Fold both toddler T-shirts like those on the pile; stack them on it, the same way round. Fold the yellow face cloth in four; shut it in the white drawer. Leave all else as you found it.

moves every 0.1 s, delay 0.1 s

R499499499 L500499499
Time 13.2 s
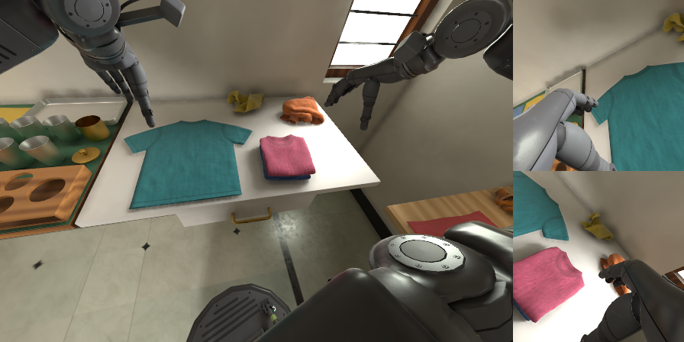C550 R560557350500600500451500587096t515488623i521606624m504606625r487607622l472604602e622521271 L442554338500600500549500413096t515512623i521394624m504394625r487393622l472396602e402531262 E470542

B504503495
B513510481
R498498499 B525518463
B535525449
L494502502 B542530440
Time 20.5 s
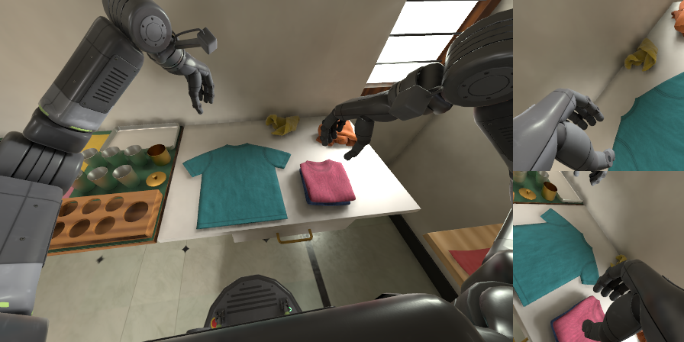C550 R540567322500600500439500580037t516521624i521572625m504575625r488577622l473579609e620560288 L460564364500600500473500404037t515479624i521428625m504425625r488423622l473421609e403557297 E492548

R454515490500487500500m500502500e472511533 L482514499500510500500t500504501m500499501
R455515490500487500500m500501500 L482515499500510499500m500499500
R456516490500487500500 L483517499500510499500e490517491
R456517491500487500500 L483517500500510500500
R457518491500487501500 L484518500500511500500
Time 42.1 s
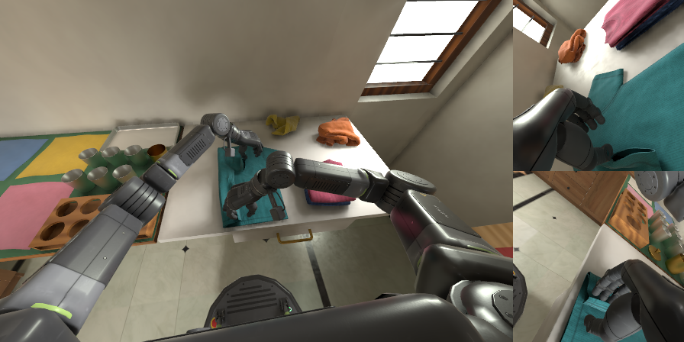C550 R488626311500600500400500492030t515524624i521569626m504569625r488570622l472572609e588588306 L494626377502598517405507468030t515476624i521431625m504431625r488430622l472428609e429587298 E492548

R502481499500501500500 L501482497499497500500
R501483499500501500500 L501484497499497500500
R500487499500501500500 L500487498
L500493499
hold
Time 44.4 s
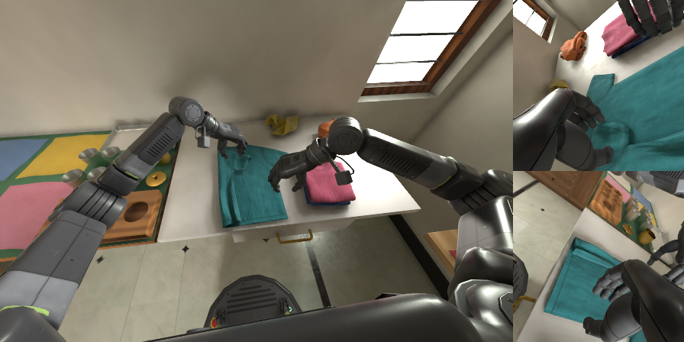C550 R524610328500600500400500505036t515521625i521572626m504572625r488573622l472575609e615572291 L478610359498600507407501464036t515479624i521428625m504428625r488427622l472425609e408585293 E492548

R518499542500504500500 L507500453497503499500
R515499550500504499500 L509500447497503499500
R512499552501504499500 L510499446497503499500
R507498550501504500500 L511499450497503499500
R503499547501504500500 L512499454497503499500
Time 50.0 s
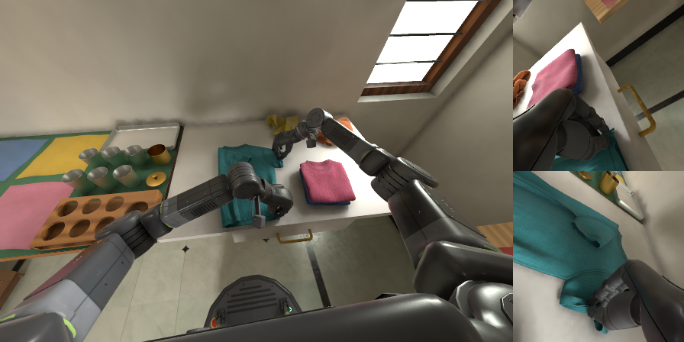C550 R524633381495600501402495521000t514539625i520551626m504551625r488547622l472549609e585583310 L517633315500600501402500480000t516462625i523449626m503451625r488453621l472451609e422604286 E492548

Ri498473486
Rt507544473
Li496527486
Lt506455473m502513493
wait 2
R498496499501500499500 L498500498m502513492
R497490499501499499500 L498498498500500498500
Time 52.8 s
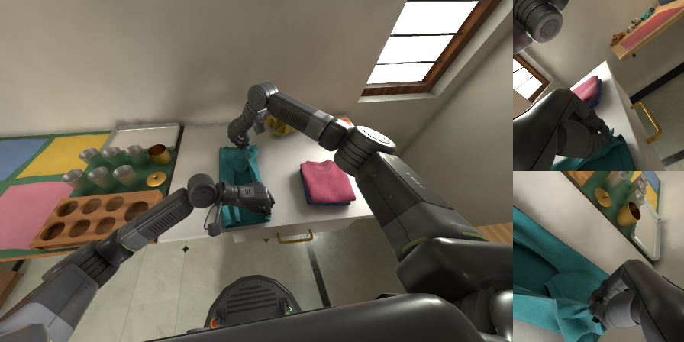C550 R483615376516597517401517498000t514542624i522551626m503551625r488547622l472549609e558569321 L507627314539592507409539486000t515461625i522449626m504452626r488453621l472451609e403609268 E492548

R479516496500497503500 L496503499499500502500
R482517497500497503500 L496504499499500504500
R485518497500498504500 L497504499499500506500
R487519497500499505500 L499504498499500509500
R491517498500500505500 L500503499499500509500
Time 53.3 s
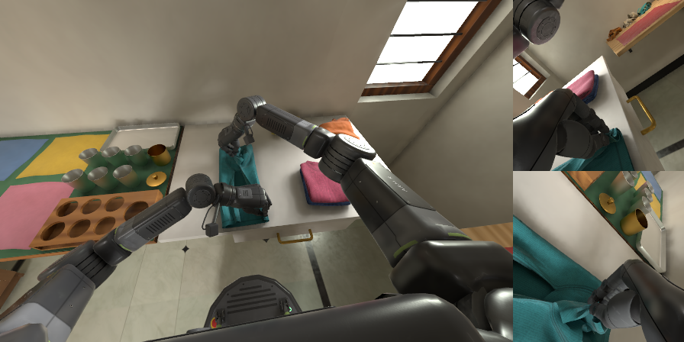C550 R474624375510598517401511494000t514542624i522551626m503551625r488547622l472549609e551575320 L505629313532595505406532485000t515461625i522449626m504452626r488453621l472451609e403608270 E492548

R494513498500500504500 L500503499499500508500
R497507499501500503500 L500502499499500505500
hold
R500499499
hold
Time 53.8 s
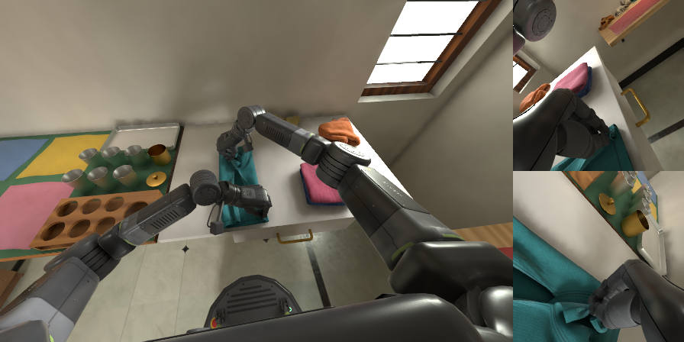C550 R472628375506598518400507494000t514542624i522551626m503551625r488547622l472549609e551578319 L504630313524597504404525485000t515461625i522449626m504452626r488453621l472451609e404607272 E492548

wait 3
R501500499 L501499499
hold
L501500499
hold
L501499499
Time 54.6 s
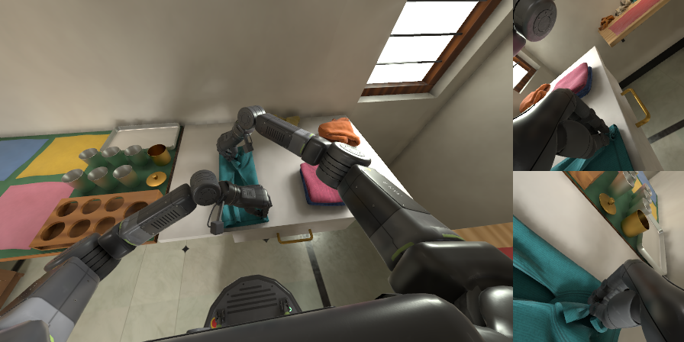C550 R472628375506598518400507494000t514542624i522551626m503551625r488547622l472549609e551578319 L504630313524597504404525485000t515461625i522449626m504452626r488453621l472451609e404607272 E492548

hold
R502498500 L501499499500501501500
R506498500 L501499499500500503500
R510498500 L502499499500500504500
R512498500 L503498500500500505500
R511498501 L503498500499500505500
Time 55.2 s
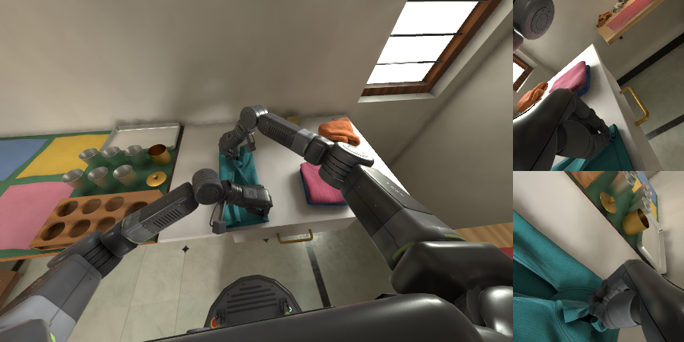C550 R475628375506598518400507494000t514542624i522551626m503551625r488547622l472549609e554578319 L505630314520598504403520485000t515461625i522449626m504452626r488453621l472451609e406606275 E492548

R507498500
hold
hold
hold
hold
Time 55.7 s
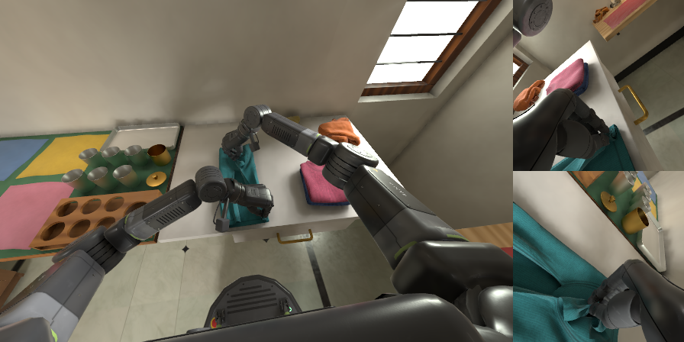C550 R477628375506598518400507494000t514542624i522551626m503551625r488547622l472549609e555578319 L505630314517598503403517485000t515461625i522449626m504452626r488453621l472451609e407605276 E492548

hold
Rt507541475i496474487r500501500
Rt505528485i498486493m501496496r499507500l499506501 Lt504469484i498514493m501504496r499494501l499494501
Rt502501497i499506500m501509499r499516500l499515501 Lt501496497i499494500m500487501r500489501l499484501
Rt501484500i499512499m501516500r500519500l500521500 Lt500514500i499488499m500480500r499479501l499480500
Rt501480501i498519500m501516500r501513500l501517499 Lt500518500i500482500m500481500r500482500l501484500
Rt501479502i499518499m500512501r501510500l501509499 Lt500521501i501484499m500486499r500489499l501493499
Rt500491501i500509500m500505501l501504499 Lt500508500i501492500m500495500r501495499l501496499
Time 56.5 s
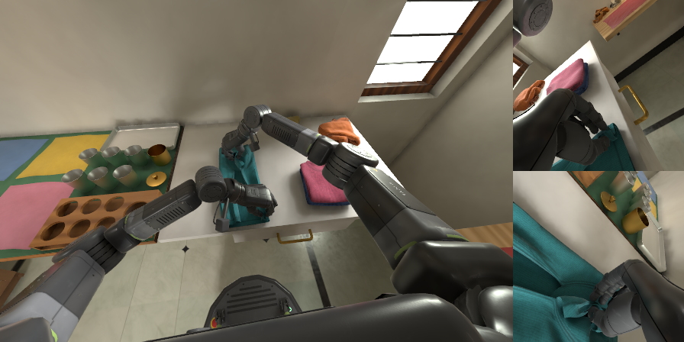C550 R477628375506598518400507494023t515528624i521565626m504567625r488566622l472569610e555578319 L505630314517598503403517485024t515472624i520434626m504433625r487433622l471431610e407606276 E492548

Rt500498500i500501499m500501500 Lt500501500m500499500
Rt500502500i500498500 Li500502500r500499500
Ri500498500 Lm500501500
hold
R500499499500500502500 L500499499500500502500
R499499499499500503500 L499498499500500505500
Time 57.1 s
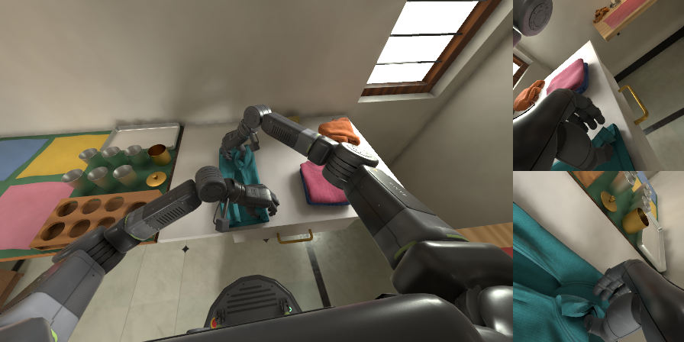C550 R477628375506598518400507494030t515524624i521569625m504569625r488570622l472572609e555579319 L505630314517599503403517485030t515476624i521431625m504430625r487430621l472429609e407605276 E492548

R498499499499500505500e504501500 L498498499499500508500
R496498499500500506500 L497498498499500508500
R493498498500501505500 L494499498499500506500
R488498497500502504500 L490499497499500504500
R484499496500503503500 L486499497499499503500
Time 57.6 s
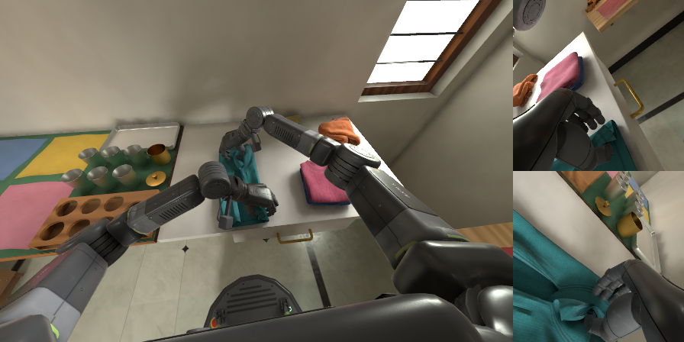C550 R474627375498599517400499495030t515524624i521569625m504569625r488570622l472572609e555579318 L502629313506600501401506485030t515476624i521431625m504430625r487430621l472429609e407602279 E492548

R483499496500503502500 L485499497500499503500
R483499496500502502500 L485499498
R485498496500502502500 L486499498500500502500
R489498496500503503500 L488499497499499502500
R493498497 L490499498499499503500
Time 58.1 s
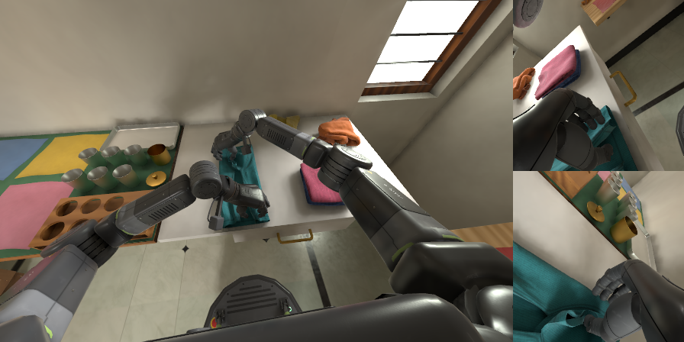C550 R466627373495598517400495499030t515524624i521569625m504570625r488570622l472572609e552580318 L495629312502600501401502484030t515476624i521431625m504430625r487430621l472429609e402601277 E492548

R496497498500503501500 L491497498500498502500
R498496498500503501500 L493495498500497501500
R499493497499504501500 L493493498500496500500
R500492497499504500500 L493491499500496500500
R499489497499503500500 L494489499500497500500
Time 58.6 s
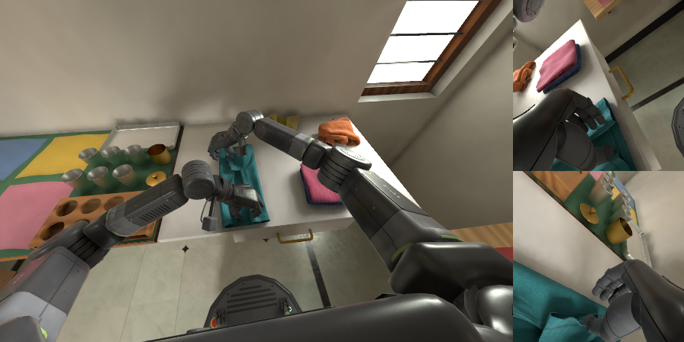C550 R464626372494598516400493505030t515524624i521569625m504570625r488570622l472572609e552580318 L491628311500600500402500479030t515476624i521431625m504430625r487430621l472429609e399599276 E492548

R500488497500503500500 L494487499500497500500
R500486496500504500500 L495485499500497500500
R500485496499504500500 L495483499500496500500
R500483495499503500500 L497481499500496500500
R501484496499503500500 L497482499500497500500
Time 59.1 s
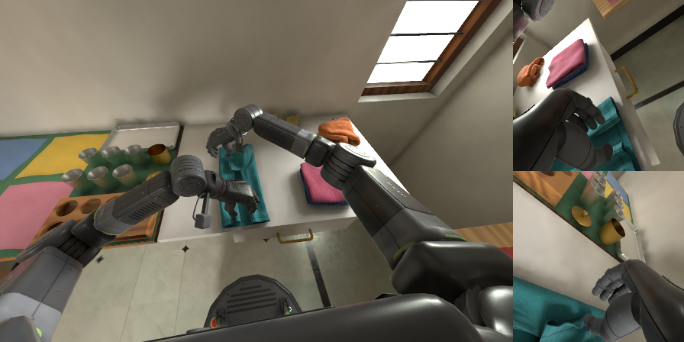C550 R464620371495599515401493511030t515524624i521569625m504570625r488570622l472572609e554578319 L488621311500600500404500473030t515476624i521431625m504430625r487430621l472429609e397596277 E492548

R501486496 L499484499500498500500
R501489497499502500500 L499488499500498500500
R500493498
hold
hold
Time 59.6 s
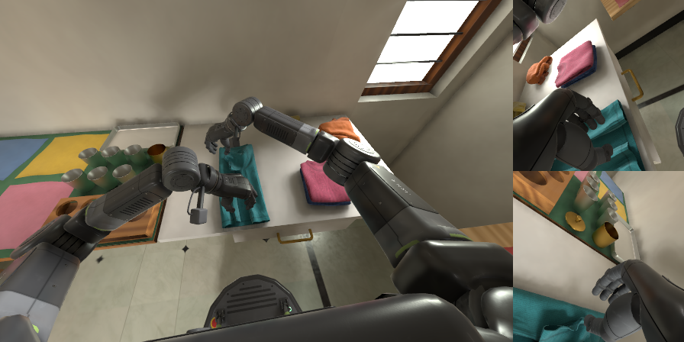C550 R464615370495599514401493515030t515524624i521569625m504570625r488570622l472572609e555576320 L487615311501600500405501470030t515476624i521431625m504430625r487430621l472429609e397595278 E492548

hold
R512497498500501500500t500496500i500504500m500504500r500504500l500504500 L498499499500498500500t500503500i500496500m500496500r500496500l501496500
R525495497499503501500e525498499 L494499498500495500500t500504500
R541493494497505501500 L491499497501492500500
R550492491496506501500 L489499496501490499500
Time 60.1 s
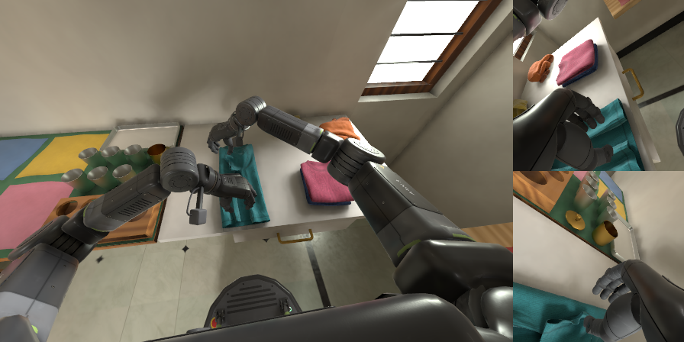C550 R470614369495599514402493517037t515521624i521573625m504573625r488573622l472575609e564575319 L485615311501600500406501466036t515479624i521427625m504427625r487427621l473425609e395595276 E492548

R553493488495506500500 L488499496501489499500
R549494486495506500500 L488499496500489499500
R543496482495506500500 L489499496500489499500
R537497479495506501500 L490499496500489499500
R529497477495506501500 L492499496501489499500
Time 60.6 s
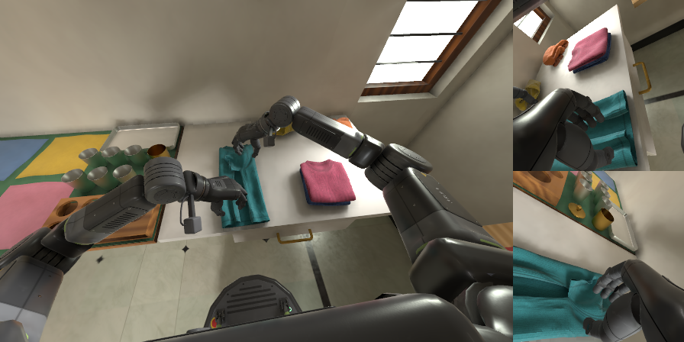C550 R494611362495600507404494528038t515520624i521573625m504573625r488574622l472576609e586577312 L479615310503600501414503449038t515480624i521427625m504427625r487426621l473425609e389596270 E492548

R522499474495507500500 L494500496501489500500
R514499470497508500500 L495500496501490500500
R509501465499509500500e523499486 L496501496501490499500
R507503459500510501500e523500485 L497503495501491499500
R508505455500511500500 L497504495501491499500
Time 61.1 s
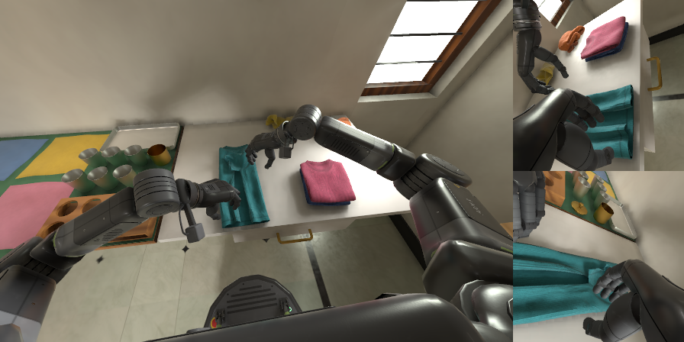C550 R502612348495600503409494541038t515520624i521573625m504573625r488574622l472576609e599577305 L476616308504600503425505434038t515480624i521427625m504427625r487426621l473425609e388598266 E492548

R508507452500511500500 L498506495501490500500
R507508451500511500500 L498507496501490500500e500505493
R507510452500510501500 L499508496500491499500
R506512455500510501500 L499509497500491499500
R503516460500508500500 L499512498501493499500
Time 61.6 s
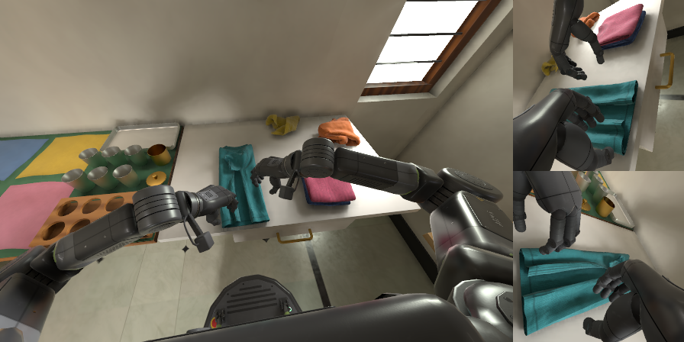C550 R506616325494600504419493558038t515520624i521573625m504573625r488574622l472576609e607581297 L475619307504600505437506423038t515480624i521427625m504427625r487426621l473425609e388601262 E492548

R500519465499506500500 L500513499501495500500
R497520473 L499513499
R496518482 L500511500500499500500
R496511490 L500507500
L500503500
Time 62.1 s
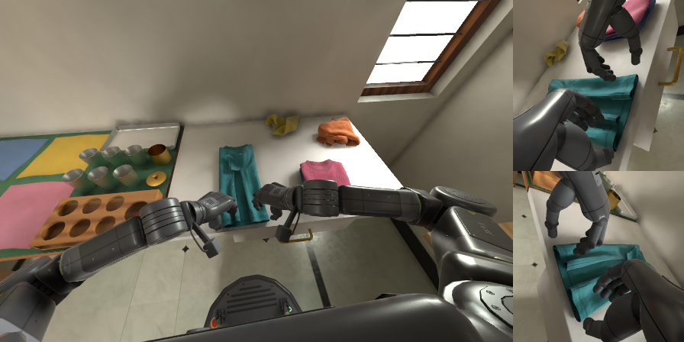C550 R506625311494600504423493563038t515520624i521573625m504573625r488574622l472576609e606589293 L475626307504600506442507419038t515480624i521427625m504427625r487426621l473425609e388604259 E492548

hold
hold
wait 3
R500500501 L499499501
hold
R500500501
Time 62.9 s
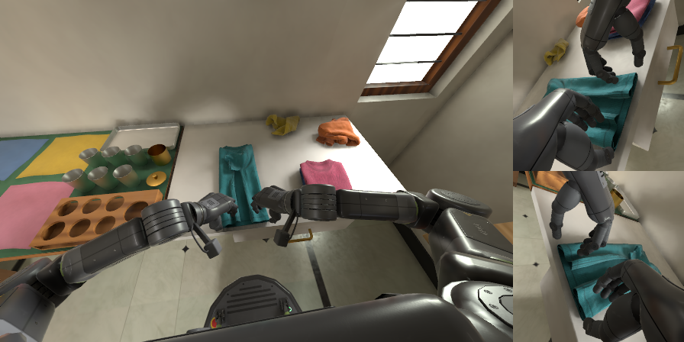C550 R506626311494600504423493563038t515520624i521573625m504573625r488574622l472576609e606589293 L475626307504600506442507419038t515480624i521427625m504427625r487426621l473425609e388604259 E492548

hold
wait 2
R499502500 L500502500
R499505500 L501505500
R499508499 L501508500
R499510499 L502510500
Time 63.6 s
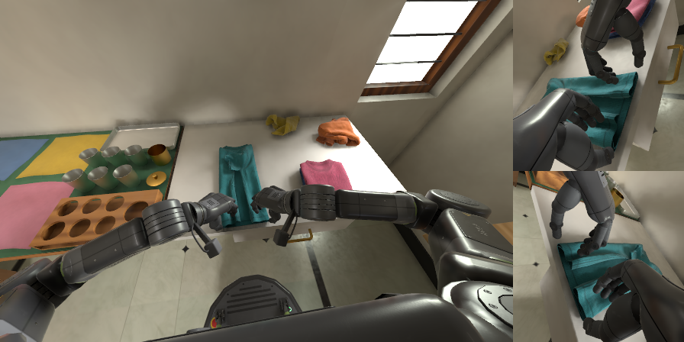C550 R505627311494600504423493563038t515520624i521573625m504573625r488574622l472576609e606590292 L475627307504600506442507419038t515480624i521427625m504427625r487426621l473425609e388605258 E492548

R498512499 L503512500
R498512500 L503512500
R498509500 L502509500
R499506500 L501506500
R499503499 L501503500
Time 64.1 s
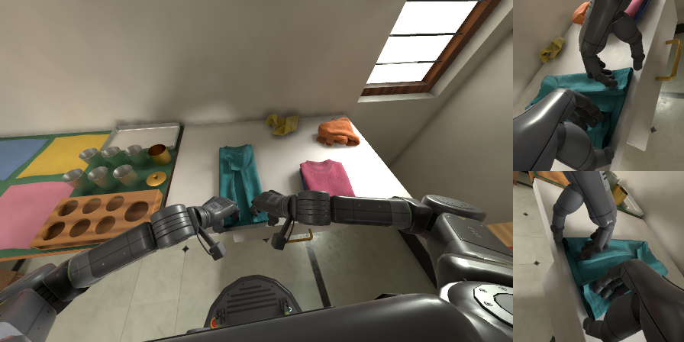C550 R505633311494600504423493563038t515520624i521573625m504573625r488574622l472576609e605592291 L476633307504600506442507419038t515480624i521427625m504427625r487426621l473425609e389607256 E492548

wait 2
R500501500m500500501 Lt500499500
hold
R500501501t500506500i500496500m500496500r500494500l500494500 Lt500494500i500505500m500505500r500505500l500505500
R499501502t500505500m500495500 L500502502t500495500
R499501503i500496500m500495500r500494500 L500502503m500505500
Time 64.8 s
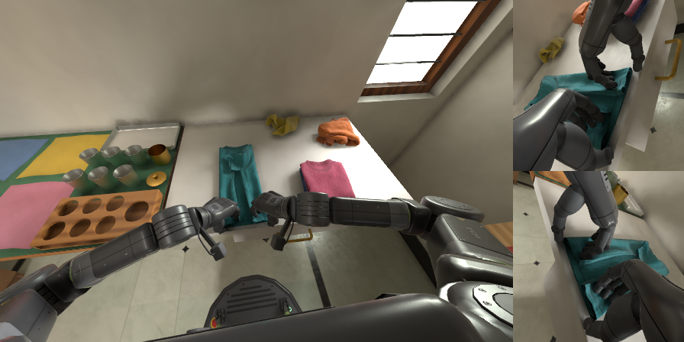C550 R505633311494600504423493563035t515522624i521572625m504572625r488571622l472573609e605592291 L477633307504600506442507419035t515479624i521429625m504429625r487428621l473427609e390607256 E492548

R499501503t500505500i500496500m500495500r500494500l500495500 Lt500494500i500505500m500505500r500505500l500505500
R499501503i500496500m500495500r500494500l500495500 L499502503i500505500m500505500l500505500
Rt500505500i500496500m500495500r500494499l500495500 L499502503t500495500i500505500m500505500r500505500
R500501502t500505500i500496500m500495500r500494499l500495500 L499502503t500494500i500505500m500505500r500505500l500505500
R500501503t500505500i500496500m500495500r500494500l500495500 Lt500494500i500505500m500505500r500505500l500505500
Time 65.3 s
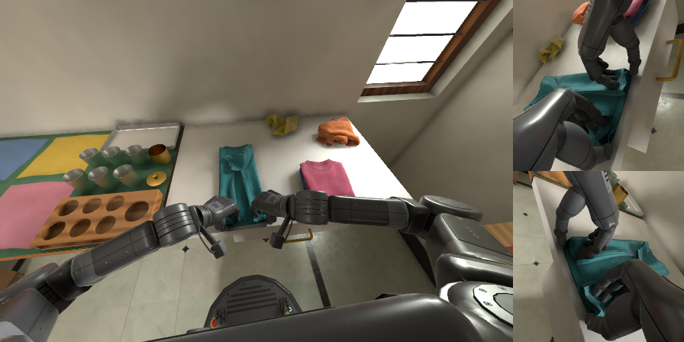C550 R504633312494600504423493563022t515528625i521566625m504565625r488562622l472565609e605592291 L477633308504600506442508419024t515475625i521436626m504436625r487435621l473434609e390607257 E492548

Rt500505500i500496500m500495500l500495500 L499502502t500494500i500506500m500505500r500505500l500505500
R500501502t500505500i500495500m500495500r500495500l500495500 L499502502t500494500i500506500m500505500r500505500l500505500
R500501502t500505500i500495500m500495500r500494500l501495500 L499502502t500494500i500507500m500505500r500505500l500505500
R500501502t500505500i500495500m500495500l501495500 L498502502t500494500i500507500m500505500r500505500l500505500
R500501502t500505500i500495500m500495500r500495500l500495500 Lt500494499i499508499m500505500r500505500l500505500
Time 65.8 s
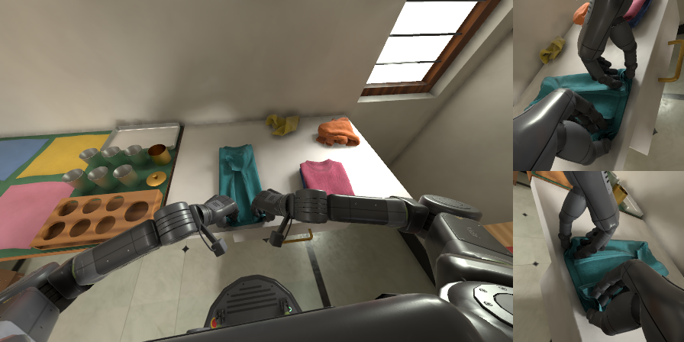C550 R504633313494600504423493563009t515535625i521560626m504558625r488554622l472557609e604592292 L477633309505600506442508419009t515466625i522442626m504443625r487443622l472442609e390607257 E492548

Rt500506500i500494500m500495500r500494500l500495500 L498502501t500493500i499509499m500506500r500505500l500505500
Rt499506500i500494500m500495500l500495500 Lt500493500i499509498m500506500r500505500l500505500
Rt499507499i500493499m500494499l500495500 Lt500493499m500506499r500505500l500505500
Rt499508499i500492499m500498499 Lt500488496i499507498m501504498r500505500l500504500
Rt500505499i500492498 Lt503470487i498516493m501509495
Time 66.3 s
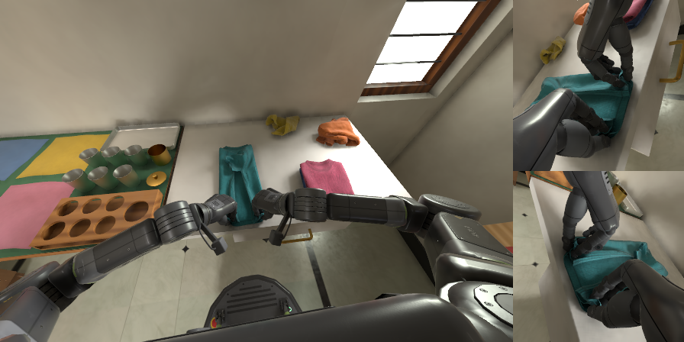C550 R503633313494600504423492563000t515539626i521555626m504554626r488547622l472550609e604592292 L477633310505600507442508419001t515464626i521448626m503447627r487450622l472449609e390607258 E492548

Rt500512496i499493498m500496498 Lt505456476i497524488m501513493
Rt503529487i498485493m500490496 Lt507453472i499527486m501515493
Rt505543476i497477489m501486494 Lm502514493
Rt506546471i497474486m501485492
Rt506545472m502486493 Li497528486
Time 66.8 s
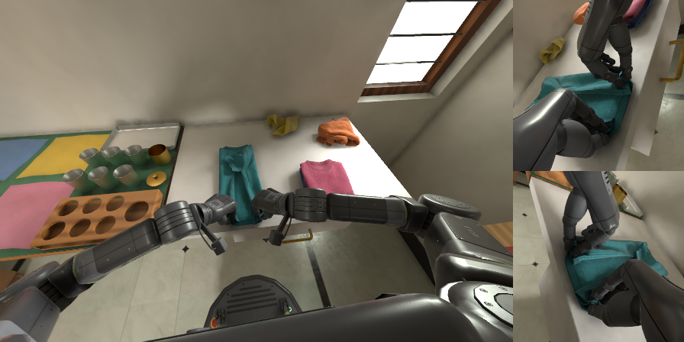C550 R503633313494600504423493563000t515541625i522554626m504553626r488547622l472549609e604592292 L477633310505600506442508419000t515460625i521447626m502449625r487453622l472451609e390607258 E492548

Lt506454472
hold
hold
Lm504513493
R501501500
R501496501 L498496501
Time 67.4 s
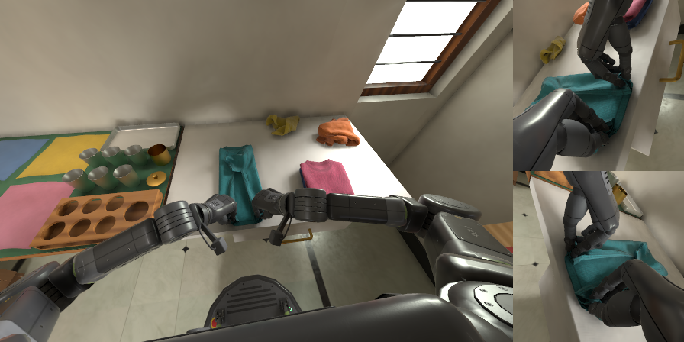C550 R503633313494600504423493563000t515542625i522555627m504552626r488547622l472549609e604592292 L477633310505600506442508419000t515459625i522448626m501449625r487453622l472451609e390607258 E492548

R500488503 L498489503
R499478507e498488511 L497478506t507456473
R498470510e496484515 L497470509i496526486
R498468512e496483515 L496468512
R497469514 L496470514
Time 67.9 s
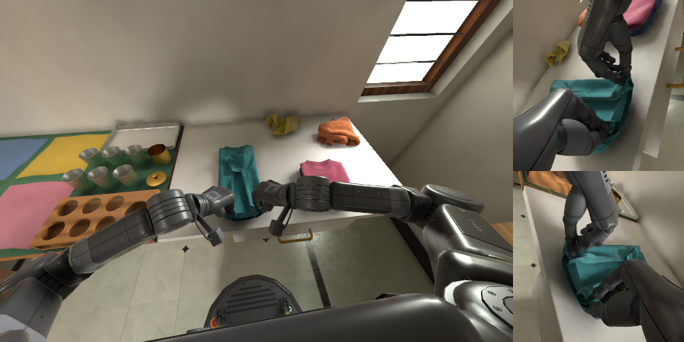C550 R503622316494600504423493563000t516542625i522555627m504552626r488547622l472549609e603587297 L476622313504600506442507419000t514456624i522450626m501449626r487453622l472451609e390603264 E492548

R497471517 L496471516
R497472519500500499500 L496472519499500501500
R496472522 L495472522
R495473526499500499500 L494473525499500501500
R495476528499500499500 L493475528
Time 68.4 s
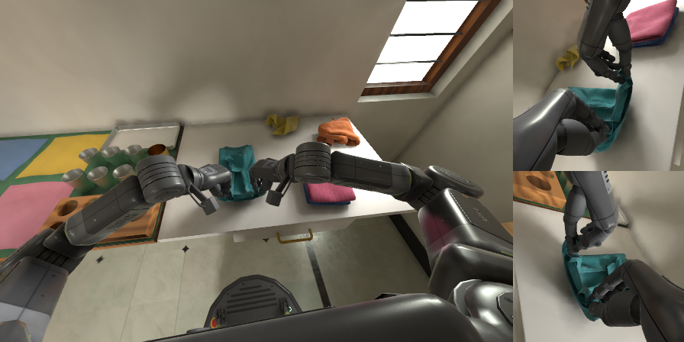C550 R501608327496600504423494563000t516542625i522555627m504552626r488547622l472549609e599579304 L474608323503600505442506419000t514455624i522450626m501449626r487453622l472451609e392595274 E492548

R495479529499500499500 L493479529499500501500
R496485530 L494485530
R496490530499500499500 L494490530499500501500
R495495531499500498500 L494495530498500501500
R494497530499500497500 L494497530498499502500
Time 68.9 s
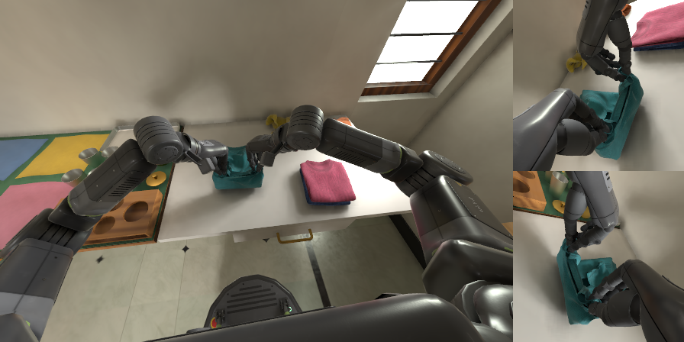C550 R499602342498600501422498563000t516543625i522555627m504552626r488547622l472549609e593575309 L470602338502600502442503419000t514455624i522450626m501449626r487453622l472451609e395589281 E492548

R494499531499501497500 L493499531498499502500
R495499532498501497500 L494499532498500502500
R494500533498500498500e482492511 L493500533498500502500
R494500533499500498500 L494500533498500502500
R495501528499500498500 L494500528498500502500
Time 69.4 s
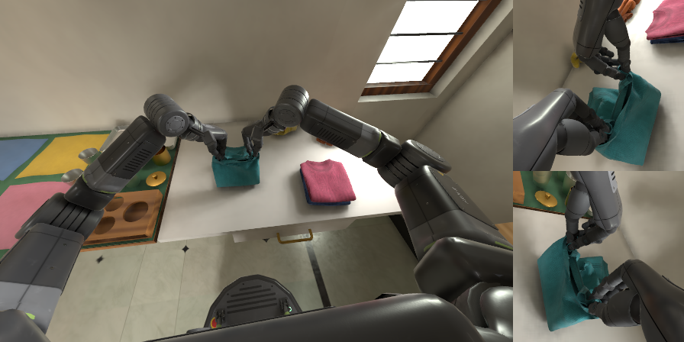C550 R496602358502600497423503563000t516543625i522555627m504552626r488547622l472549609e584572315 L467602354498600497442497418000t515455624i522449626m501449626r487453622l472451609e401585288 E492548

R496500521499500498500 L496500521
R498499511 L498500511
hold
R500499499
hold
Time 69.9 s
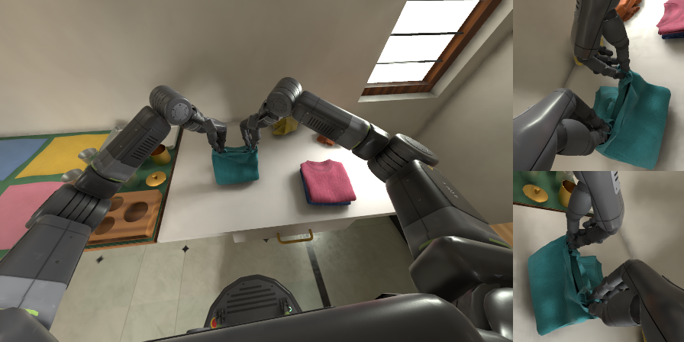C550 R495602364504600496423505563000t516543625i522555627m504552626r488547622l472549609e580571316 L466603360497600496442495419000t515455624i522449626m501449626r487453622l472451609e404583290 E492548

hold
hold
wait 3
R500501503 L498500504
R499503510 L497503510
R497506518500500499500 L496506518499500501500
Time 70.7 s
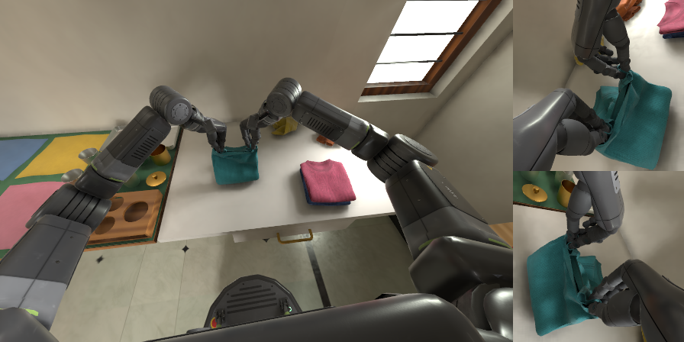C550 R495603366504600497423505563000t516543625i522555627m504552626r488547622l472549609e579571317 L465603362497600496442495419000t515455624i522449626m501449626r487453622l472451609e404583291 E492548

R497509523499500499500 L495509523
R497511524499500499500 L495511525499500501500
R497512523 L495512524
R497513521500500499500 L496513522500500501500
R497515520 L496514521500500501500
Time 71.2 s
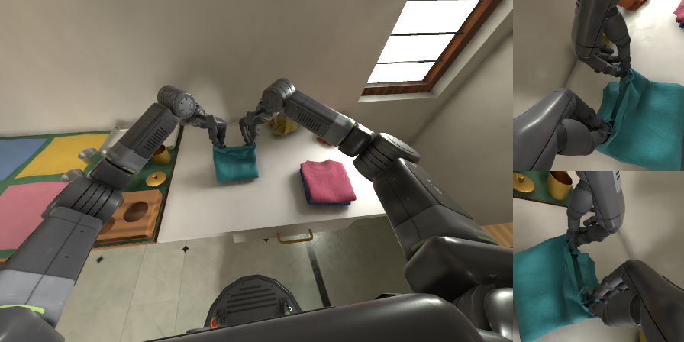C550 R493609378506600495423508563000t516543625i522555627m504552626r488547622l472549609e571572319 L463609374496600494442493419000t515455624i522449626m501449626r487453622l472451609e411581295 E492548

R497516519 L496515519
R498516518 L496516518
R498517517 L496518517
R498519516 L496520516501500500500
R499522515502500501500 L497521514502500499500
